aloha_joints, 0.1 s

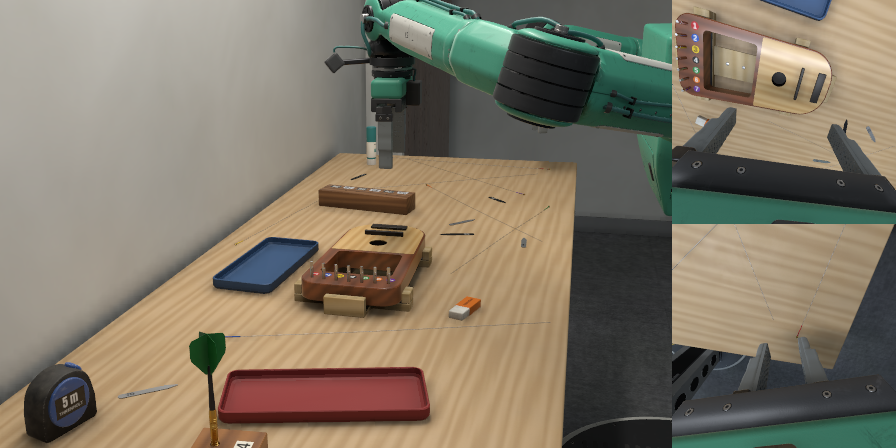R joints 115 100 -101 136 -83 103 19, 327 -447 110, -1 0 -100, 31 -95 -1, 34. L joints 108 50 -93 105 104 -98 55, 556 257 190, 0 0 -100, 0 -100 0, 110. Torso joints 502. Base. Camera 340 1514 462, 23 -93 -29, -97 -23 -2
[1.887, 0.881, -1.622, 1.827, 1.815, -1.705, 0.958, 1.00, 1.999, 1.747, -1.756, 2.370, -1.445, 1.791, 0.324, 0.31, 0.502, 0.000, 0.000, 0.000]

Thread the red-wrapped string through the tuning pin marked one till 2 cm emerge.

[1.882, 0.882, -1.625, 1.829, 1.811, -1.700, 0.958, 1.00, 2.013, 1.827, -1.824, 2.369, -1.522, 1.772, 0.494, 0.31, 0.505, 0.000, 0.000, 0.000]
